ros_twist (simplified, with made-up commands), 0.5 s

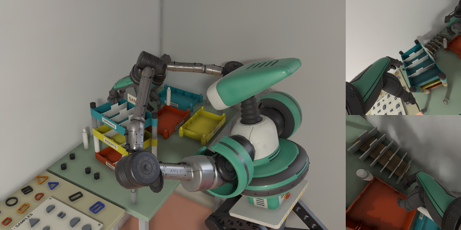R 669 -143 64, -39 -5 -92, 91 13 -39, 30, tips 15 24 124, 24 69 125, 7 70 125, -10 40 66, -21 39 59. L 460 236 335, 0 0 -100, -100 0 0, 96, tips 15 12 123, 21 -106 124, 4 -106 125, -13 -107 122, -28 -104 102. Base. Camera -305 1003 978, 51 -67 -53, -78 -62 3

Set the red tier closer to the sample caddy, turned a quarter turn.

right_twist: {linear: {x: -0.003, y: 0.000, z: -0.058}, angular: {x: 0.00, y: 0.00, z: 0.00}}
right_gripper: {position: 0.020}
right_thumb: {thumb_x: 0.000, thumb_y: 0.011, thumb_z: 0.000}
right_index: {index_x: 0.000, index_y: -0.011, index_z: 0.000}
right_middle: {middle_x: 0.000, middle_y: -0.012, middle_z: 0.000}
right_ring: {ring_x: 0.000, ring_y: 0.000, ring_z: 0.000}
right_little: {little_x: 0.000, little_y: 0.000, little_z: 0.000}
left_twist: {linear: {x: 0.000, y: 0.000, z: 0.000}, angular: {x: 0.00, y: 0.00, z: 0.00}}
left_gripper: {position: 0.096}
left_thumb: {thumb_x: 0.000, thumb_y: 0.000, thumb_z: 0.000}
left_index: {index_x: 0.000, index_y: 0.000, index_z: 0.000}
left_middle: {middle_x: 0.000, middle_y: 0.000, middle_z: 0.000}
left_ring: {ring_x: 0.000, ring_y: 0.000, ring_z: 0.000}
left_little: {little_x: 0.000, little_y: 0.000, little_z: 0.000}
cmd_vel: {linear: {x: 0.000, y: 0.000}, angular: {z: 0.000}}
